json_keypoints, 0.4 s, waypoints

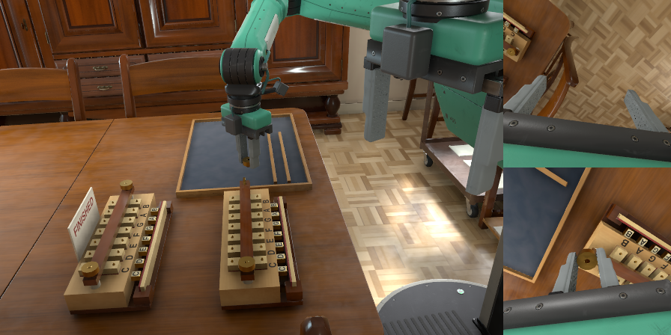R 573 -129 122, 0 0 -100, -54 84 0, 27. L 484 400 388, 0 0 -100, -33 94 0, 110. Base. Camera 685 733 576, -12 -87 -48, -98 17 -6
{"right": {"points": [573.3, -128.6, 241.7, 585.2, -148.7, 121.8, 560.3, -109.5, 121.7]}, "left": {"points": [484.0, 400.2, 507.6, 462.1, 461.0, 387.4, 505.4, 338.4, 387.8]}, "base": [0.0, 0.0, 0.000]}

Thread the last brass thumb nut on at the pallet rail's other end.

{"right": {"points": [586.6, -103.4, 240.0, 592.8, -111.4, 120.1, 581.2, -95.1, 120.0]}, "left": {"points": [483.6, 400.1, 507.7, 461.7, 460.9, 387.5, 505.1, 338.3, 387.9]}, "base": [0.1, -0.1, 0.000]}
